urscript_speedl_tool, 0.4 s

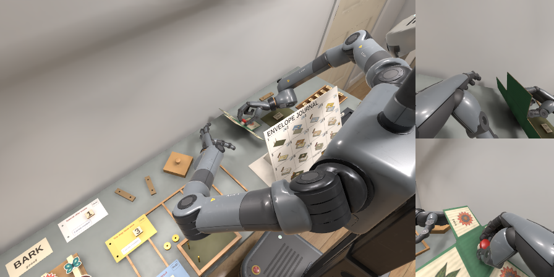R 155 890 844, -57 67 -48, -80 -31 51, 18, tips 17 30 123, 25 63 124, 6 66 124, -14 43 56. L 49 891 749, 70 43 57, 64 -4 -77, 96, tips 17 37 107, 32 -130 106, 6 -131 107, -20 -130 104. Base. Camera 964, -1 77 64, 100 2 0

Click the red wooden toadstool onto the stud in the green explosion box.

speedl(in_tool([0.001, 0.000, 0.000, 0.00, 0.02, 0.00]), a=5) # right
rq_move(247) # right
set_thumb([0.000, 0.000, 0.000]) # right
set_index([0.000, 0.000, 0.000]) # right
set_middle([0.000, 0.000, 0.000]) # right
set_ring([0.000, 0.000, 0.000]) # right
speedl(in_tool([0.051, -0.006, 0.175, 0.00, 0.00, 0.00]), a=5) # left
rq_move(0) # left
set_thumb([0.000, 0.000, 0.000]) # left
set_index([0.000, 0.000, 0.000]) # left
set_middle([0.000, 0.000, 0.000]) # left
set_ring([0.000, 0.000, 0.000]) # left
set_base([0.000, 0.000, 0.000])
